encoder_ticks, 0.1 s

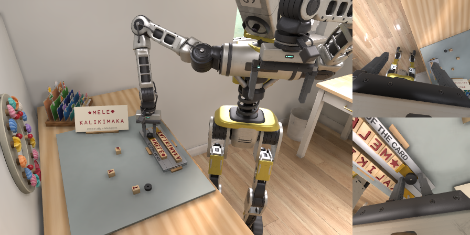R joints 50 121 -114 131 -121 33 14, 89 -446 46, 1 0 -100, 13 -99 0, 34. L joints 136 0 -113 59 -40 98 -127, 442 -14 475, 0 0 -100, 0 -100 0, 110. Torso joints 485. Base. Camera 1026 -171 766, -83 -13 -54, -16 99 0
2621,3421,750,3535,673,2428,2211,34,3600,2050,760,2724,1594,3160,602,110,485,0,0,2048

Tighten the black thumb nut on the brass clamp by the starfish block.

2619,3417,755,3534,679,2435,2210,0,3600,2049,760,2724,1594,3161,602,110,485,0,0,2048
